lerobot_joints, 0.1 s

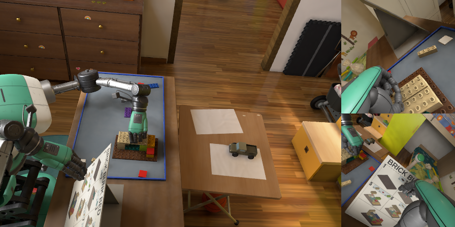R joints 159 63 -68 119 -75 112 -120, 423 -206 1032, 0 0 -100, 100 0 0, 96, tips 15 -12 123, 21 106 124, 4 106 125, -13 107 122, -28 104 102. L joints 117 34 -65 78 112 -87 -45, 623 74 844, 0 -2 -100, 4 100 -2, 0, tips 17 -39 106, 19 -52 108, 7 -43 74, -10 -40 66, -21 -39 59. Torso joints 28. Base. Camera 648 -717 1821, 10 70 -71, 99 -3 11
{"right_j1.pos": 159.0, "right_j2.pos": 62.6, "right_j3.pos": -67.7, "right_j4.pos": 119.0, "right_j5.pos": -75.0, "right_j6.pos": 111.5, "right_j7.pos": -120.3, "right_grip.pos": 100, "right_thumb_x.pos": 14.9, "right_thumb_y.pos": -12.0, "right_thumb_z.pos": 123.1, "right_index_x.pos": 21.1, "right_index_y.pos": 105.6, "right_index_z.pos": 124.2, "right_middle_x.pos": 3.9, "right_middle_y.pos": 106.3, "right_middle_z.pos": 125.3, "right_ring_x.pos": -12.5, "right_ring_y.pos": 106.7, "right_ring_z.pos": 121.6, "right_little_x.pos": -28.1, "right_little_y.pos": 104.4, "right_little_z.pos": 102.2, "left_j1.pos": 116.5, "left_j2.pos": 34.3, "left_j3.pos": -65.5, "left_j4.pos": 77.8, "left_j5.pos": 112.2, "left_j6.pos": -86.8, "left_j7.pos": -45.2, "left_grip.pos": 0, "left_thumb_x.pos": 17.4, "left_thumb_y.pos": -39.4, "left_thumb_z.pos": 106.5, "left_index_x.pos": 19.0, "left_index_y.pos": -51.6, "left_index_z.pos": 108.4, "left_middle_x.pos": 6.7, "left_middle_y.pos": -43.0, "left_middle_z.pos": 74.5, "left_ring_x.pos": -10.0, "left_ring_y.pos": -40.1, "left_ring_z.pos": 66.1, "left_little_x.pos": -21.1, "left_little_y.pos": -39.4, "left_little_z.pos": 59.3, "t1.pos": 27.7, "forward.pos": 0.0, "left.pos": 0.0, "turn_left.pos": 0.0}

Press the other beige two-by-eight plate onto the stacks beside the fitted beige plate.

{"right_j1.pos": 159.0, "right_j2.pos": 62.5, "right_j3.pos": -67.7, "right_j4.pos": 118.8, "right_j5.pos": -75.0, "right_j6.pos": 111.6, "right_j7.pos": -120.5, "right_grip.pos": 100, "right_thumb_x.pos": 14.9, "right_thumb_y.pos": -12.0, "right_thumb_z.pos": 123.1, "right_index_x.pos": 21.1, "right_index_y.pos": 105.6, "right_index_z.pos": 124.3, "right_middle_x.pos": 3.9, "right_middle_y.pos": 106.3, "right_middle_z.pos": 125.3, "right_ring_x.pos": -12.6, "right_ring_y.pos": 106.7, "right_ring_z.pos": 121.6, "right_little_x.pos": -28.1, "right_little_y.pos": 104.3, "right_little_z.pos": 102.2, "left_j1.pos": 114.4, "left_j2.pos": 36.4, "left_j3.pos": -65.9, "left_j4.pos": 79.4, "left_j5.pos": 114.1, "left_j6.pos": -83.3, "left_j7.pos": -47.2, "left_grip.pos": 0, "left_thumb_x.pos": 17.9, "left_thumb_y.pos": -39.9, "left_thumb_z.pos": 105.1, "left_index_x.pos": 19.5, "left_index_y.pos": -49.7, "left_index_z.pos": 107.0, "left_middle_x.pos": 6.7, "left_middle_y.pos": -43.1, "left_middle_z.pos": 73.6, "left_ring_x.pos": -10.1, "left_ring_y.pos": -40.1, "left_ring_z.pos": 65.1, "left_little_x.pos": -20.9, "left_little_y.pos": -39.4, "left_little_z.pos": 59.3, "t1.pos": 26.9, "forward.pos": 0.0, "left.pos": 0.0, "turn_left.pos": 0.0}
